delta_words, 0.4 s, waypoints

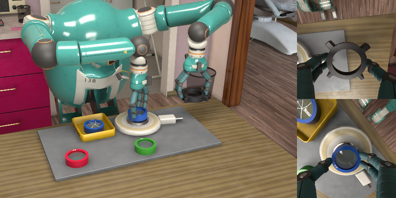R -16 645 1263, 0 100 1, 31 -1 95, 63, tips 0 -42 145, 12 38 146, -12 38 146. L 187 615 1356, 0 100 0, 97 0 26, 84, tips 0 52 145, 12 -48 147, -12 -49 146. Base. Camera 719, 1 43 90, 100 -3 0

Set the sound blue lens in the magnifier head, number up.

R down 11 close 15t500513498i500489499m500489498 L right 0 close 15t500462495i500530496m500531496 B500500500
